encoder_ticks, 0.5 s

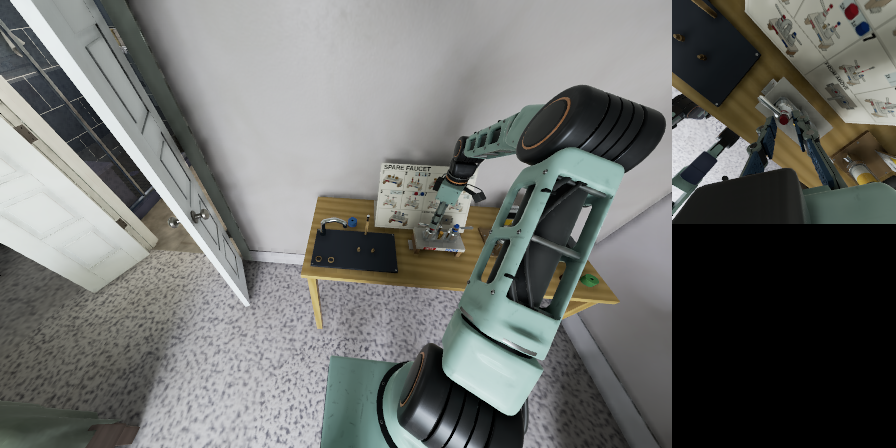R joints 28 46 18 83 -16 53 -66, 582 -161 145, 0 0 -100, 87 -50 0, 30. Torso joints 300. Base. Camera -2 143 740, 66 7 -75, 10 -99 0
2363,2569,2248,2998,1868,2650,1299,30,300,0,0,2048

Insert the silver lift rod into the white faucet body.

2291,2529,2236,3010,1893,2672,1431,30,300,0,0,2048
